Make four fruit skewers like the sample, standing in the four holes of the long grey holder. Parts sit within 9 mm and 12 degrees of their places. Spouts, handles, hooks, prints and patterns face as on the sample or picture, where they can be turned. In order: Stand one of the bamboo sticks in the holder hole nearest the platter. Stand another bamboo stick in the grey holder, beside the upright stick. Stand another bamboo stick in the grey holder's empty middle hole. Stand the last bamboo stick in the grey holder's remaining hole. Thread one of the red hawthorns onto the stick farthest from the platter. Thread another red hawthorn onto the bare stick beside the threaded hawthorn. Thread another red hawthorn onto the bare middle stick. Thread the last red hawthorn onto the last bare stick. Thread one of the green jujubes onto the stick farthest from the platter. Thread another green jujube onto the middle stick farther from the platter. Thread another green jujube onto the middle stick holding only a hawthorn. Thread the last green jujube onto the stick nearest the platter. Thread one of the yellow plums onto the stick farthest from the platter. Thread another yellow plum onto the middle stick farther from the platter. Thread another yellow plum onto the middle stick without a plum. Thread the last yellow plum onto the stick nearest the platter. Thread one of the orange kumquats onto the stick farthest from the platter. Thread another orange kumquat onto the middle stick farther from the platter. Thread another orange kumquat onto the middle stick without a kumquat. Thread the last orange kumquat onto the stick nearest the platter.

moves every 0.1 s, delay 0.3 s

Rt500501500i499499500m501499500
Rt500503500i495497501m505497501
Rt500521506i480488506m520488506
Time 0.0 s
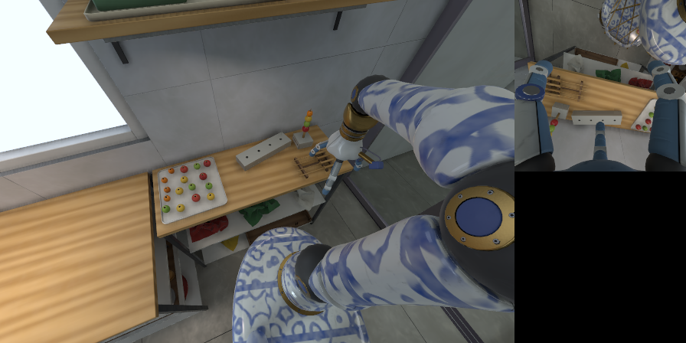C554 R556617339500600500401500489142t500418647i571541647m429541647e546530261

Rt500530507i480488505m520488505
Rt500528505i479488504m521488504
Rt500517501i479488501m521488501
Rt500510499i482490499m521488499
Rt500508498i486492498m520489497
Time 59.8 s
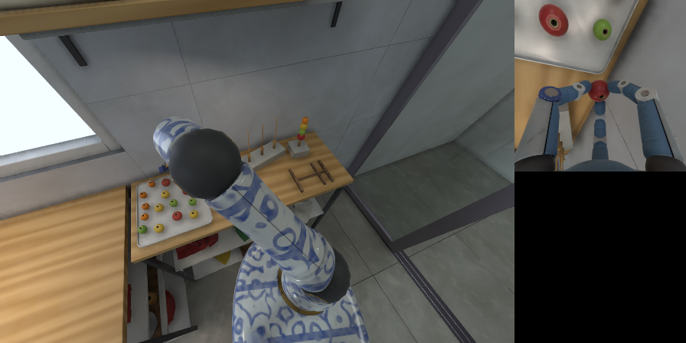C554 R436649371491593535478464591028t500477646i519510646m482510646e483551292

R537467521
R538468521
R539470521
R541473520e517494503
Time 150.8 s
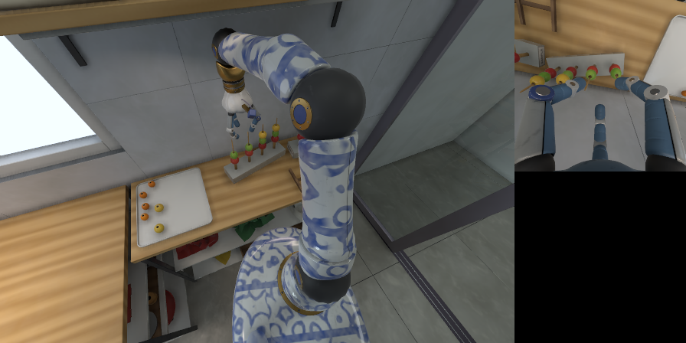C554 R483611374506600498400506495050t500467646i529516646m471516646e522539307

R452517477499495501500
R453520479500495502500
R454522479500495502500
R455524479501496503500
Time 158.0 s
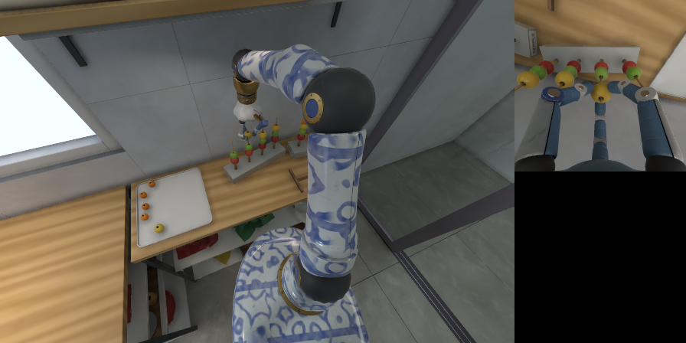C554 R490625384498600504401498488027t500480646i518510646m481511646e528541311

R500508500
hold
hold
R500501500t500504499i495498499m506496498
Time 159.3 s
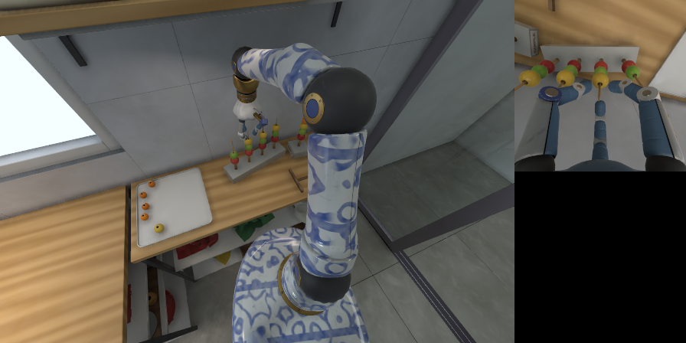C554 R490620384498600504401498488033t500476646i521512646m478512646e528540310

R466496459499502499500
R465498460499502500500
R465500461499503500500
R464502461499503500500
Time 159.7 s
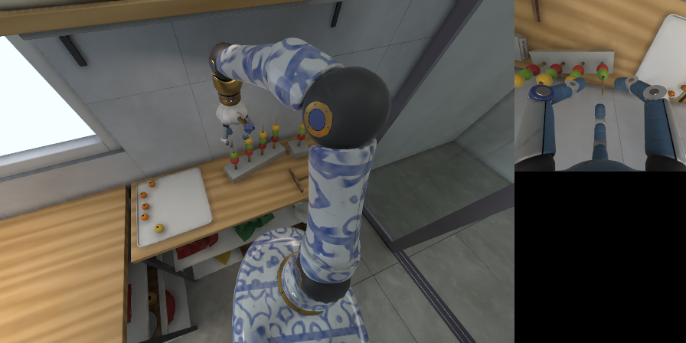C554 R477614367499600505400499490050t500467646i528516646m472516647e526535300

R462504463499504500500
R461507464499505499500
R460511467499505499500
R460515470499506500500
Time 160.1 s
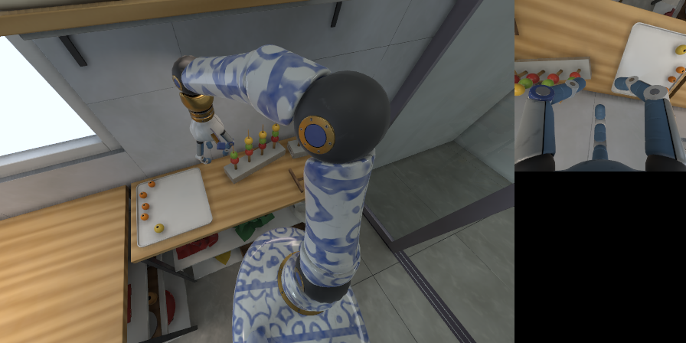C554 R462614350500600504400500494050t500467646i529516646m471516647e522534294

R459519472499506501500
R460522474499506501500
R461525476499506501500
R461527476499505501500
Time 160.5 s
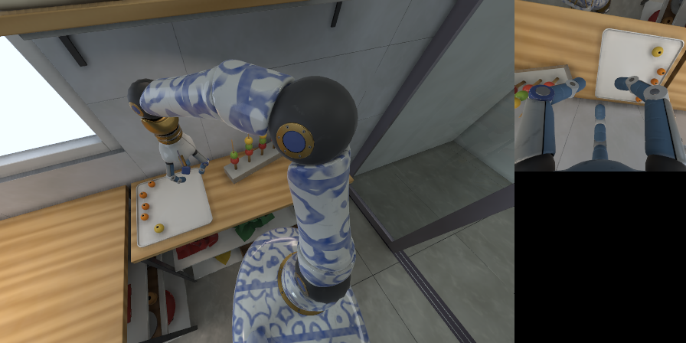C554 R445619335502600503400502502050t500467646i529516646m471516647e514536295

R464529475499504501500
R466532475499503502500
R470535476
R473537478500501501500
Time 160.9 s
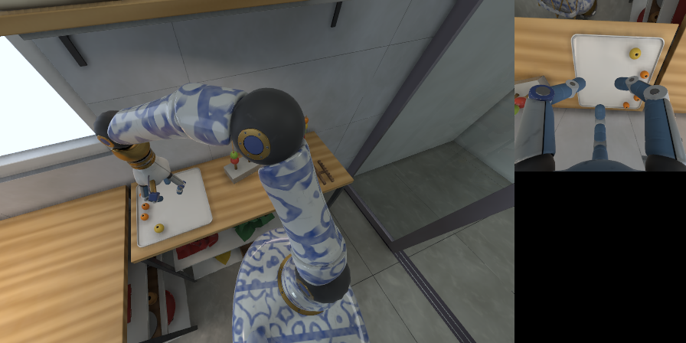C554 R428630323502600501401502511050t500467646i529516646m471516647e501542300

R479539482
R486540486
R493533493
R498523498
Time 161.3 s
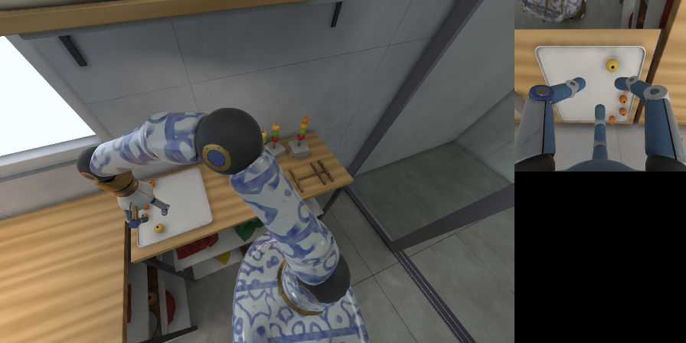C554 R414645312501600500401501515050t500467646i529516646m471516647e488551301

R500512500500500501500
hold
hold
hold
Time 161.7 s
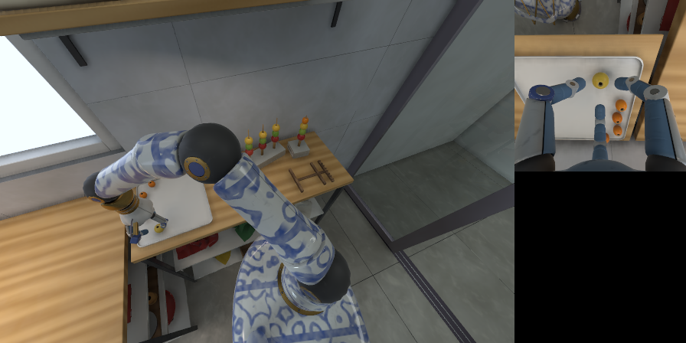C554 R410660308501600500401501515051t500467646i529516646m471516647e481557302

hold
R500505500t500502500i498499500m503499500
R500511500t500504500i496498500m504498500
R500514500m504498500
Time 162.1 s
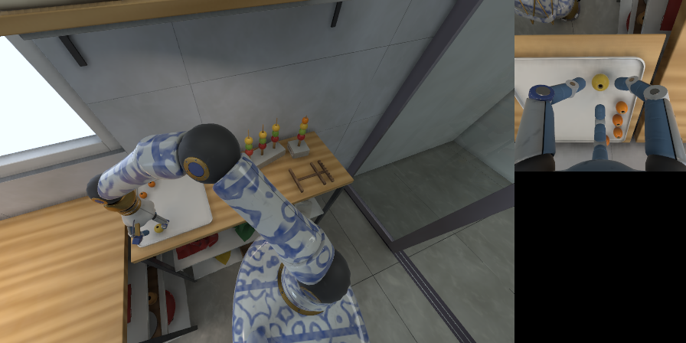C554 R410660308500600500401500515051t500467646i529516646m471516647e481557302

R500514500t500504500i496498500m504498500
R500510499t500504500i497498500m504498500
R500506499t500504500i497498500m504498500
Rt500504500i497498500m504497500
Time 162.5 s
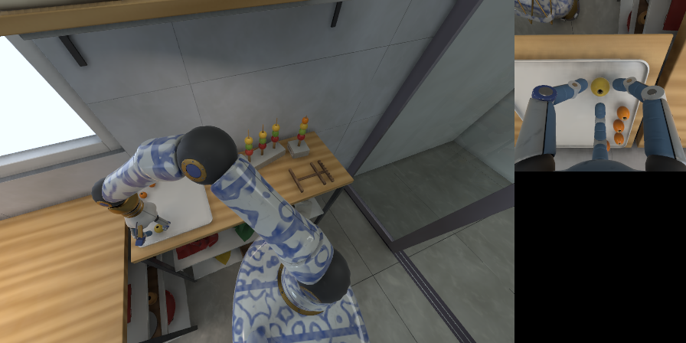C554 R410665308500600500401500515043t500471646i525515646m475515647e480559302

Rt500504500i497498500m504497500
Rt500504500i497498500m504497500
Rt500504501i497498501m505498500
Rt500501500i499500500m502499499
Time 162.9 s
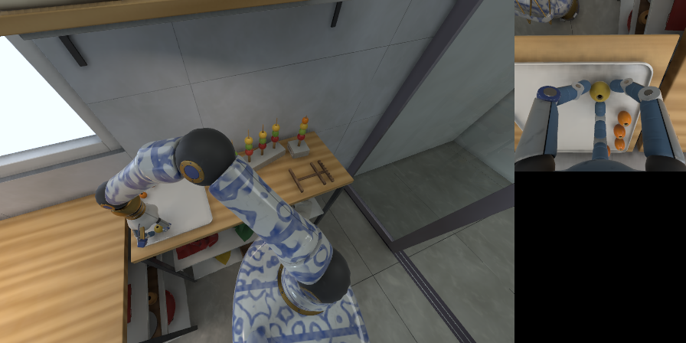C554 R410668308500600500401500515033t500476646i522512646m479512647e479560303

Rt500503498i495497498m506497497
R500499500t500506496i491495495m510494495
R500491500t500507497i490495495
R502481502i491496496
R511473509
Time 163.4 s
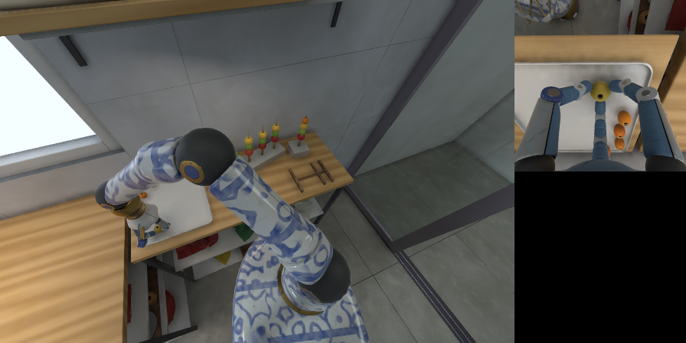C554 R410668308500600500401500515029t500478647i520511647m481511647e479560303

R520467518i492496497
R527464524500499499500
R529464526
R530465528499499499500
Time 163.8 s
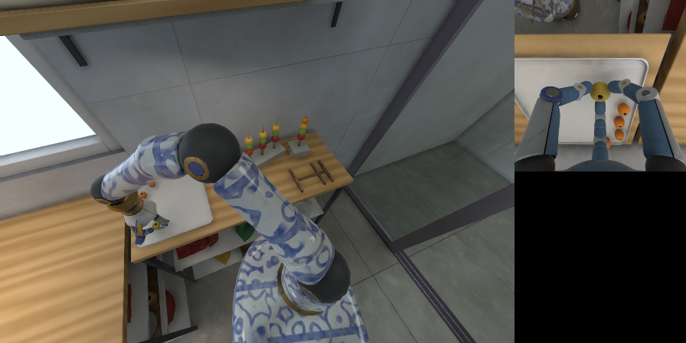C554 R412660310500600500401500515027t500479646i519511646m482510646e483556302

R531465530
R531467531500499498500
R531468531
R532469532
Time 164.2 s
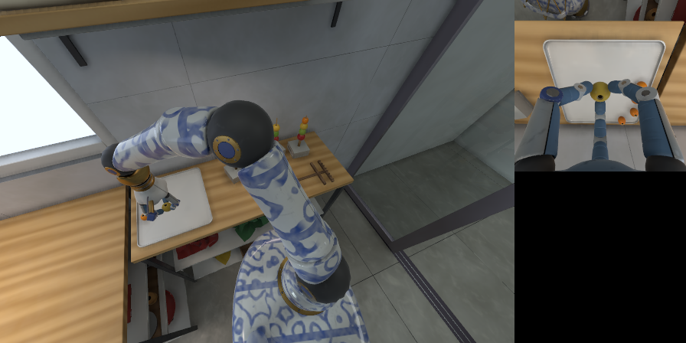C554 R424645321500600500401500514027t500479646i519511646m482510646e496547303

R532471533
R533473534500500499500
R533475535
R534477536
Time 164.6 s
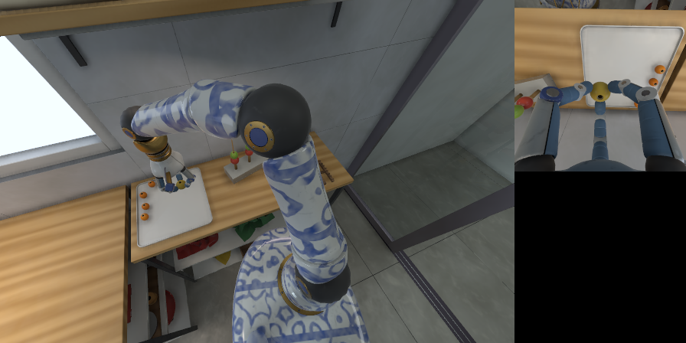C554 R437631335501600500401501513027t500479646i519511646m482510646e507541302

R534479537
R534483538500501500500
R535486539
R535487537500501501500
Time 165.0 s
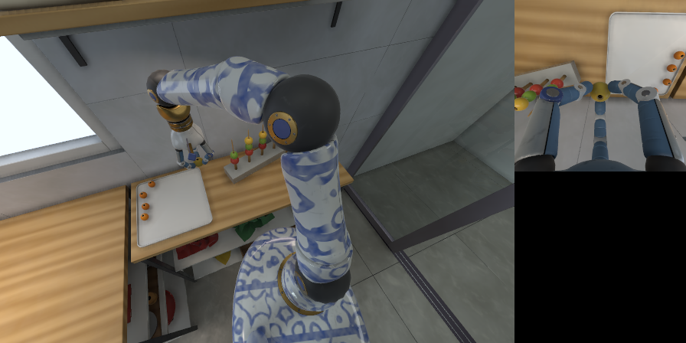C554 R452619351502600500401502512027t500479646i519511646m482510646e515539303

R533488533500502501500
R526491525
R518494517
R509497508501500500500
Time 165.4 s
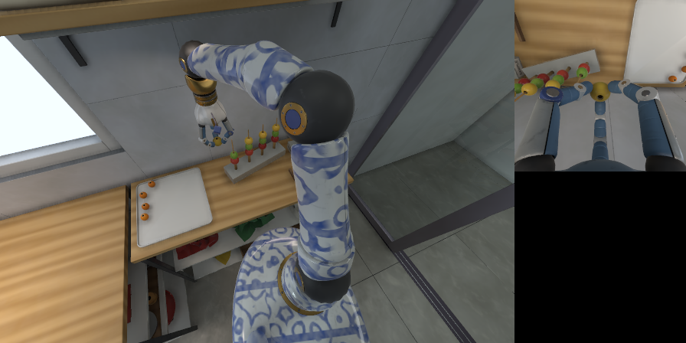C554 R467613367500600500401500514027t500479646i519511646m482510646e520540306

hold
hold
hold
hold
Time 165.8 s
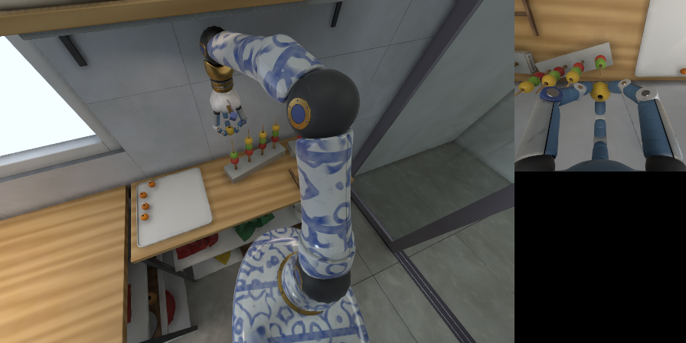C554 R475610375500600500401500515027t500479646i519511646m482510646e522541309

R501504497
R501510494
R501512495501500500500m509494496
R501513497
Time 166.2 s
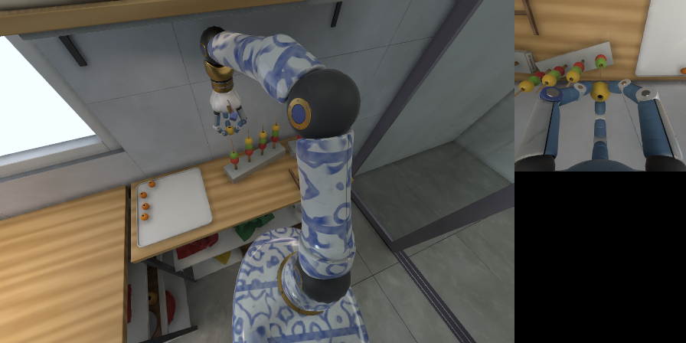C554 R475610375500600500401500515027t500479646i519511646m482510646e522540309

R501515498
R500517499
R500522500
R500529500
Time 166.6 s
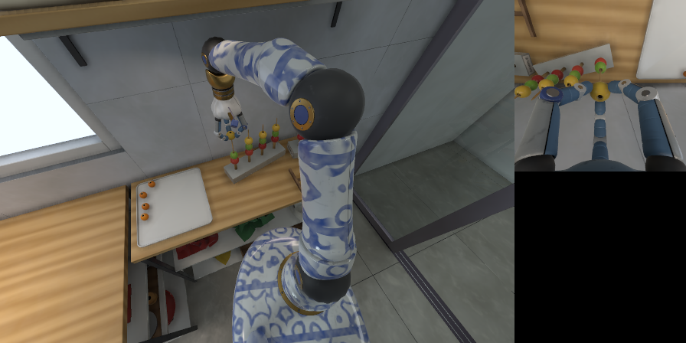C554 R475615374500600501401500515027t500478646i519511646m482510646e523540307

R500530500
R500527500
R500521500
R500515500
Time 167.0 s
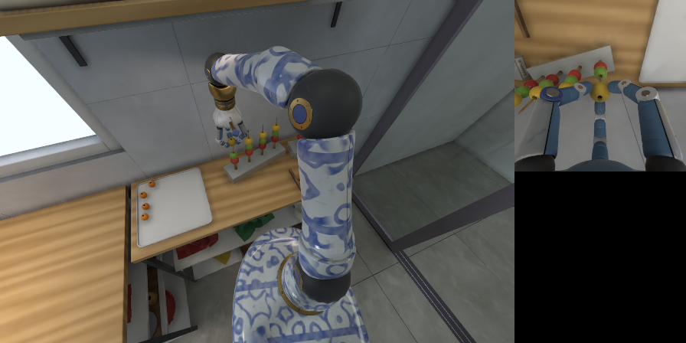C554 R475624373500600501401500515027t500479646i519511646m482510646e523540309

R500509500
hold
hold
R500501500t500503499i496498499m505497498
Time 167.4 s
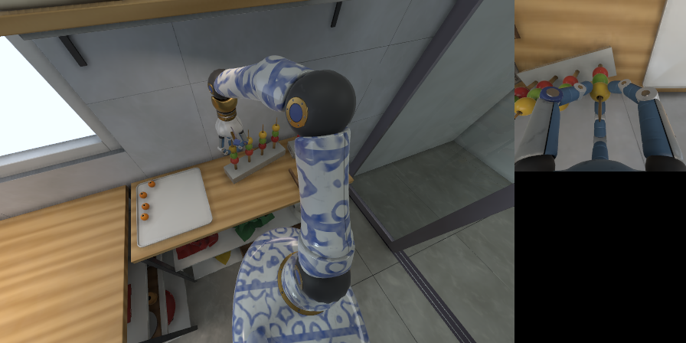C554 R475632373500600501401500515027t500479646i519511646m482510646e522542311

R500498500t500499500i499500500m501500500
R500491500i501500500m499500500
R500481500t500499500i501501500m499501500
R500468500t500498500i502501500m498501500
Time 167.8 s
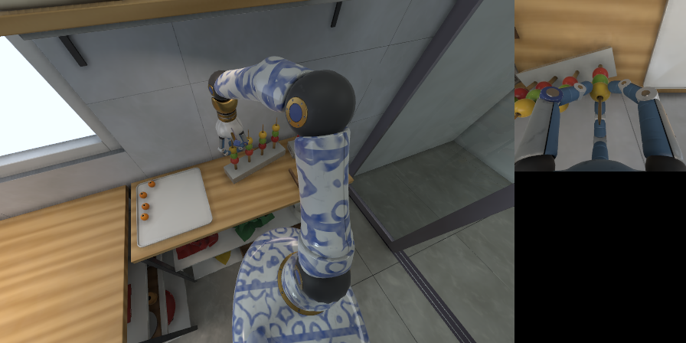C554 R475632373500600501401500515027t500478646i519511646m481510646e522542311

R497459499t500494500i506504500m494504500
R484461494502499501500t500493500m494504500
R469467487504498501500m495503500
R459475484506498501500
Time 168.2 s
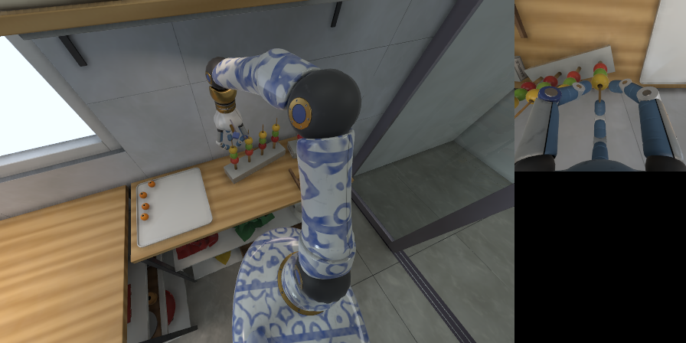C554 R475622373500600501401500515032t500476646i521512646m479511647e523540309

R454481484506498501500i501501501m499501500
R451488485506498502500
R449495486506499502500
R449503487506500503500
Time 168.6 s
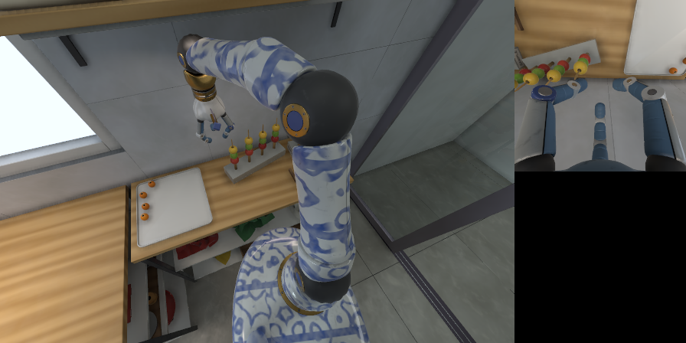C554 R461609368498600508401497512044t500470646i526515646m474515647e520539304

R449510488505501503500
R451515490504502504500
R452520492504503505500
R454525494503504505500
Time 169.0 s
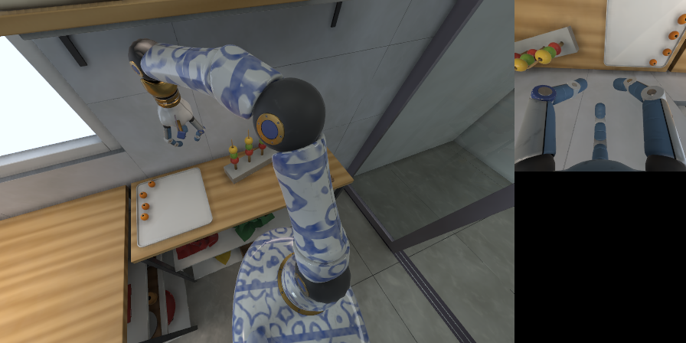C554 R439608362495599516401493511045t500470646i526516647m474515647e510541304

R456528495502505505500
R457531495502506506500
R459532496502506506500
R461535497500507507500
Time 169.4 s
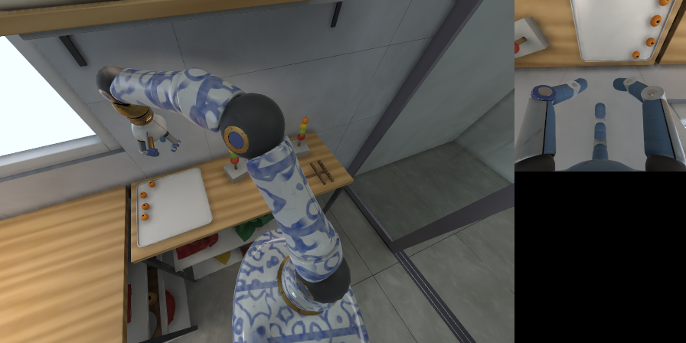C554 R418617358491597521402487516045t500470646i526516647m474515647e498548307

R462538498500508507500
R467539498500508507500
R470542497499508506500
R479544499499506505500
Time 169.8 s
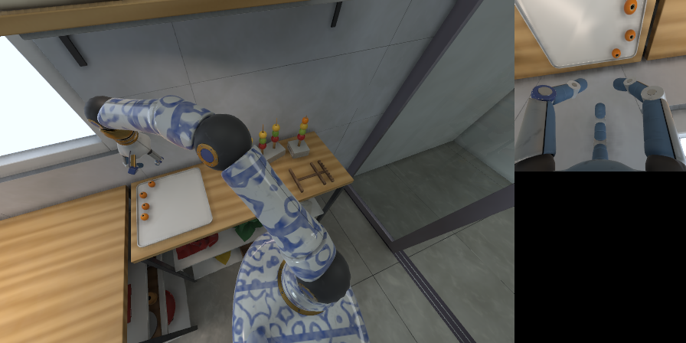C554 R401632356485596523406480526045t500470646i526516647m474515647e486558309

R486544499500504504500
R494535500
R499523501500500501500
R501512501e501505506
